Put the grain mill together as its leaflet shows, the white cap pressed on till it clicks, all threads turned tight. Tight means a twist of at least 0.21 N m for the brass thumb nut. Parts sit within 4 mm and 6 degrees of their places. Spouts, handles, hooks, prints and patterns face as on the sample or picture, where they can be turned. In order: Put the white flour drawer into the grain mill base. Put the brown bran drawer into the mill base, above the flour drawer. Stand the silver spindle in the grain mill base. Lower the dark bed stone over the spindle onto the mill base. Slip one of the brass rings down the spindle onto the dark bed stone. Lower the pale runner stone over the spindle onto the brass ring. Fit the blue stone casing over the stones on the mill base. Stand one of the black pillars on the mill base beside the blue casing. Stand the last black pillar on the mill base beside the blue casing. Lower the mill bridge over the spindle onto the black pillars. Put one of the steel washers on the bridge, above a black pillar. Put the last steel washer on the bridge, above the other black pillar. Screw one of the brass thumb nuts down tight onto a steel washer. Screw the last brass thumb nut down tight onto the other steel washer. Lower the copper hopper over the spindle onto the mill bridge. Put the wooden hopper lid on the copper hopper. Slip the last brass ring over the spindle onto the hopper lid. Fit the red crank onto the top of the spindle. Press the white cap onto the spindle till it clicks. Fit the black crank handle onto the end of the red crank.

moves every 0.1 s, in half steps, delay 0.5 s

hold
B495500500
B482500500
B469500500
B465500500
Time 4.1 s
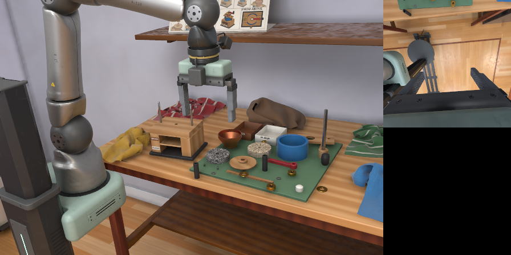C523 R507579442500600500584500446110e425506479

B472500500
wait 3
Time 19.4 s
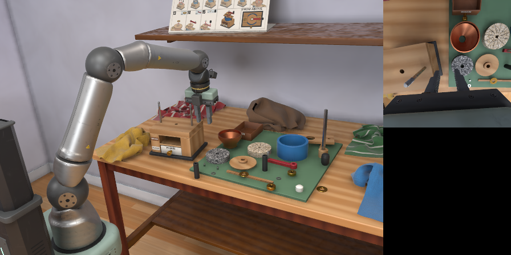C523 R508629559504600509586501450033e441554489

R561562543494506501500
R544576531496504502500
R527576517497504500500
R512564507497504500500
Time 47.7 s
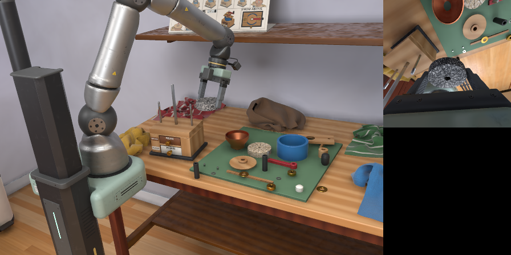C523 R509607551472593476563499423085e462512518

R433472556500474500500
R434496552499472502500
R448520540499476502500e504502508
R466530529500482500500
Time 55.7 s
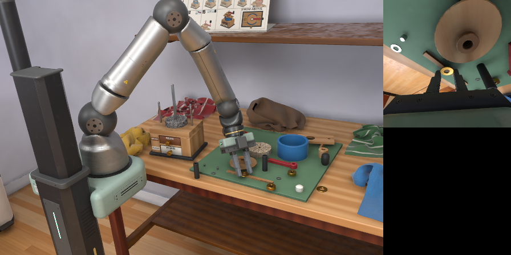C523 R536659509516589458594500535029e487527513

R469428531500506500500
R457424545
R454428553499504502500
R451430556
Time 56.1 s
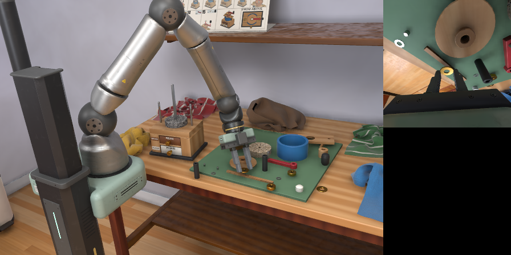C523 R536654509516589458594500535029e484525512

R450432557500504500500
R448434556500504500500
R447434558502504501500
R447434558502504501500
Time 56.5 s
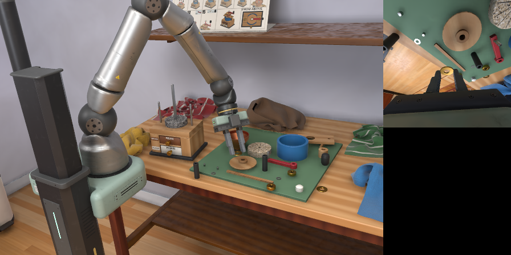C523 R530639516515589458594499533029e471516513

R448434556499504502500
R449434559499504502500
R449436559500504500500
R446438559500504500500
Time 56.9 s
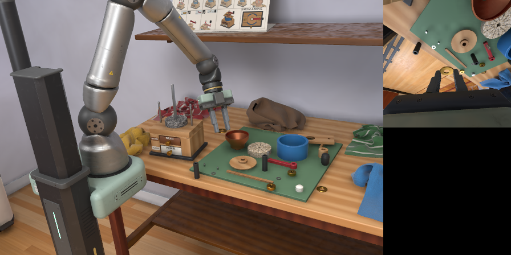C523 R519624528514589457595499530029e457509515

R443442562
R441450565499504502500
R440456567500506500500
R439468571502506501500
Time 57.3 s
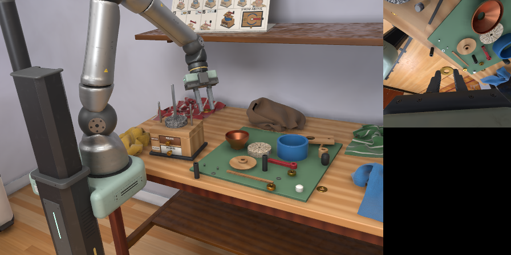C523 R507609541513589457596500528029e444506516

R436480571
R446498559499504502500
R460510542e526506516
R481510523
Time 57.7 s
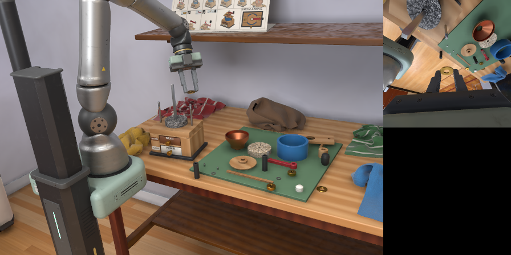C523 R495596555512589456597500525029e437505517

hold
hold
hold
hold
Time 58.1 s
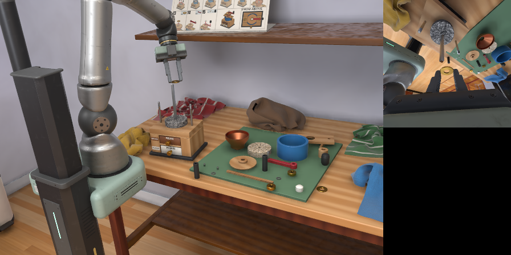C523 R482591570510589456598500522029e439505520

hold
R501500498
hold
hold
hold
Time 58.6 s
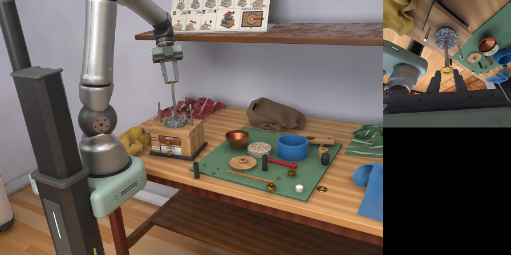C523 R479593573509589456598500521029e441506522

R500504500
R500508500501500498500
R500512500
R500514500
R502530501
R500548500
R500564500
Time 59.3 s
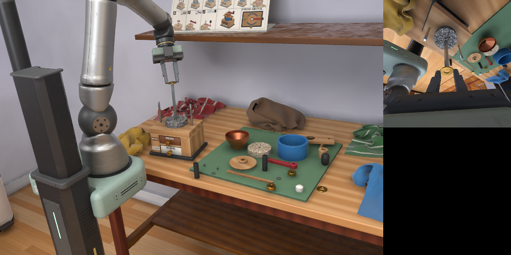C523 R479593573509589456598500521029e441506522

R500572500
R500576500
R500576500
R500574503
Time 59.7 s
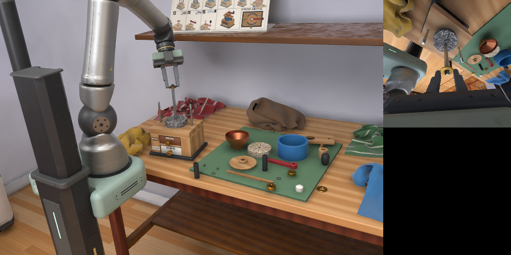C523 R479599573510589456598499521029e442506522

R500568500e544522526
R500548500
R500528500
R499512502
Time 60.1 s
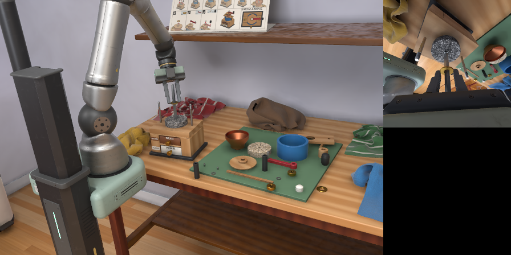C523 R479615573510589456598500521029e450509527

hold
hold
R500500500
hold
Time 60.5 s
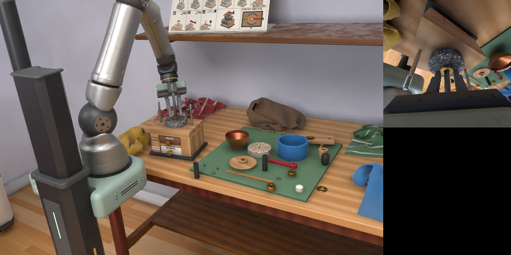C523 R479627573510589456598500521029e459514533

R500500500500500500510
R500500500500500500509
hold
hold
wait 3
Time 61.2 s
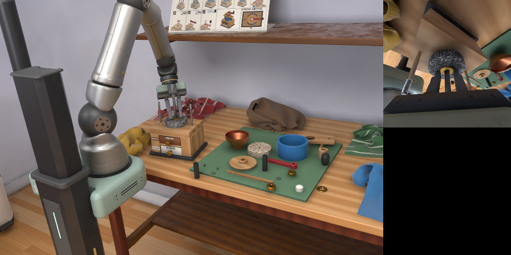C523 R479628573510589456598499521031e460514534

hold
hold
R500470500500498500500
R500436500500494500500
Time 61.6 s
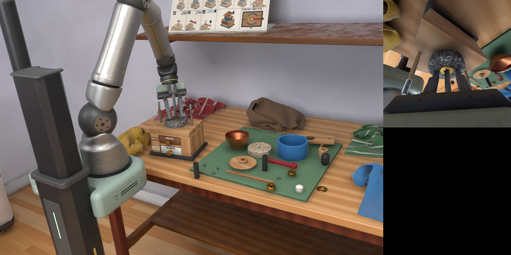C523 R479628573510589456598500521038e460514534

R500412500502490501500
R503404500502488501500
R513400497502486501500
R525406495502484501540
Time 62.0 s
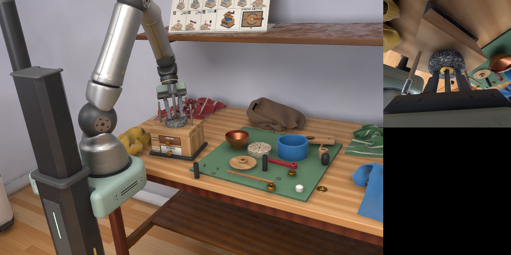C523 R479628573510589456598500521038e460514534

R553434486502482501540
R580468478502480501540
R594504474500480503519
R593532476502482501500
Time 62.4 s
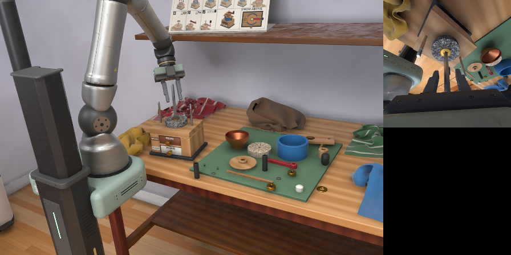C523 R480608573513590459596500529038e448508526

R587550476502484501500
R583560475500486500500e561518501
R580566478501486498500e567522501
R579568480503488500500
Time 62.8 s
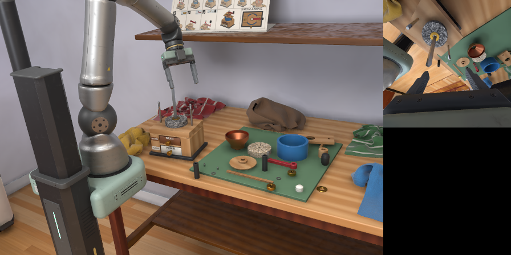C523 R493596569517591462591500542096e441505520

R573568480503488500500
R573572480503486500500
R573572480503486500500
R573572480502486501500
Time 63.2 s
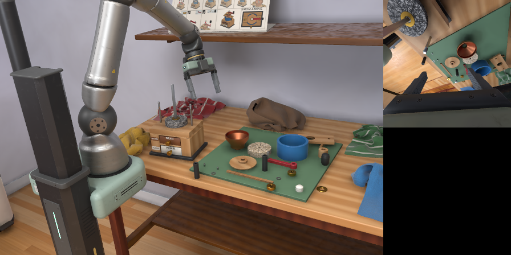C523 R512607564521591465585501553096e452508521

R573572480500488500500
R572572482501490498500
R572574482503490500500
R568572481503488500500e562552494
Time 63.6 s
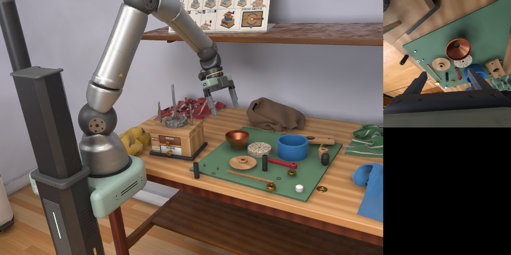C523 R529623559523592468579501561096e467514521

R553564486503486500500e550544492
R535550492503486500500e534534497
R517528498e517518498
hold
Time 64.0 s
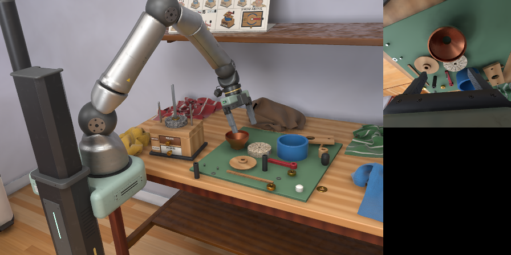C523 R545639554525592471574501568096e481524522

R500498500
R500498500500498500500
R500500500
hold
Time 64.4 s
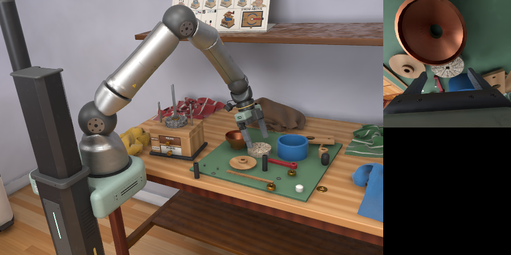C523 R555652552527593475567501574096e493534520

hold
hold
R500520500498500499500
R500538500
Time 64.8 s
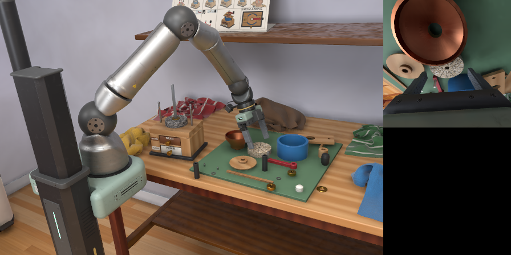C523 R556652552528593476566500575096e493534520

R499538502
R500528500
R500514500
R500504500
hold
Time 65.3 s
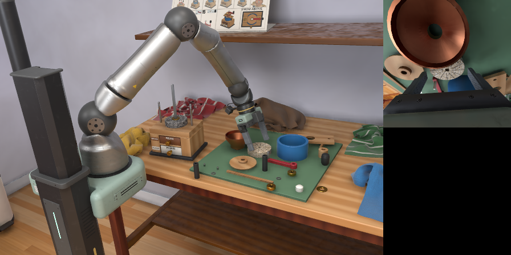C523 R555655552528593475566500575096e494535521

R500500500500498500460
R500500500500498500460
R500500500500500500460
R500500500500502500490
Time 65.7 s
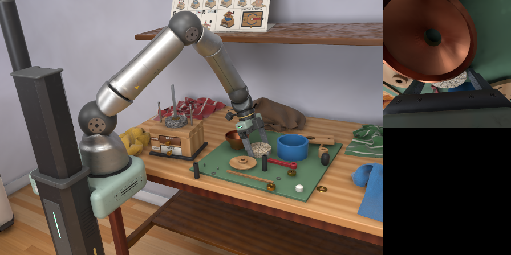C523 R555660552528593475566500575096e496538523

R500500500500500500490
R500500500500500500490
hold
hold
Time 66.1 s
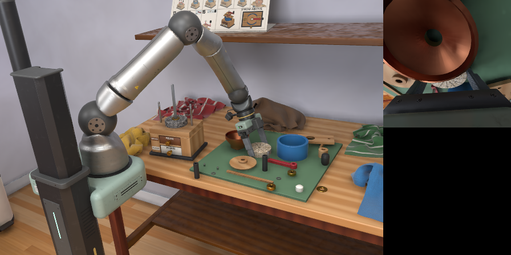C523 R555660552528593475565500576087e496538523

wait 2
R505470494500498500500
R509436489500496500500
R502412488500494500500
R488404493500490500500
R465406502500490500500
